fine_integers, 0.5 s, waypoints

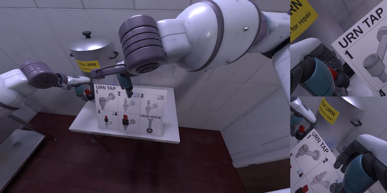R 521 29 335, 5 3 -100, 96 28 6, 36, tips 21 30 153, 33 86 154, 9 87 154. L 652 279 192, -1 1 -100, -91 42 1, 36, tips 21 -27 153, 34 -84 156, 9 -84 155. Base. Camera 201 -10 628, 67 -8 -74, -12 -99 0
52086,2929,33479,18676,24959,801,3627,2146,2974,15318,3338,8631,15437,927,8651,15444,65225,27949,19186,16922,-26458,-154,3615,2131,-2730,15338,3432,-8386,15561,857,-8385,15507,0,0,0

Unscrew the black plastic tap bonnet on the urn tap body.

52113,2893,33462,18683,24962,860,3670,2126,2945,15320,3320,8614,15466,925,8674,15451,65236,27970,19147,20794,-23535,-159,1688,2331,-4966,14825,3214,-7009,15213,859,-7292,15083,-4,14,2
